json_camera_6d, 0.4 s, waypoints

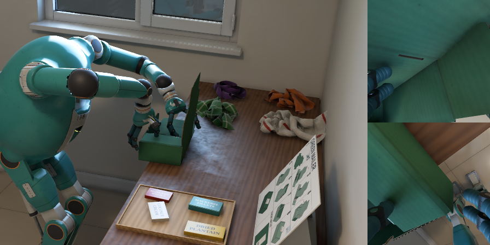R -145 65 1970, 1 78 63, -75 42 -51, 85, tips 0 -52 146, 12 50 147, -12 50 146. L 12 32 2177, 42 87 -25, 89 -34 31, 89, tips 0 54 146, 12 -52 146, -12 -52 147. Base. Camera 1787, 7 -91 -41
{"right": {"position": [-0.145, 0.065, 1.970], "rotation": [0.657, 0.466, -0.592, -0.753, 0.418, -0.507], "gripper": 0.085, "thumb": [0.000, -0.052, 0.146], "index": [0.012, 0.050, 0.147], "middle": [-0.012, 0.050, 0.146]}, "left": {"position": [0.012, 0.032, 2.177], "rotation": [-0.188, 0.350, 0.918, 0.886, -0.343, 0.313], "gripper": 0.089, "thumb": [0.000, 0.054, 0.146], "index": [0.012, -0.052, 0.146], "middle": [-0.012, -0.052, 0.147]}, "base": [0.000, 0.000, 0.000]}

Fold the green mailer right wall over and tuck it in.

{"right": {"position": [-0.134, 0.072, 1.963], "rotation": [0.842, 0.261, -0.471, -0.533, 0.533, -0.657], "gripper": 0.081, "thumb": [0.000, -0.048, 0.146], "index": [0.012, 0.050, 0.147], "middle": [-0.012, 0.050, 0.146]}, "left": {"position": [0.010, 0.045, 2.185], "rotation": [-0.188, 0.330, 0.925, 0.883, -0.355, 0.307], "gripper": 0.098, "thumb": [0.000, 0.053, 0.146], "index": [0.012, -0.073, 0.144], "middle": [-0.012, -0.052, 0.147]}, "base": [0.000, 0.000, 0.000]}
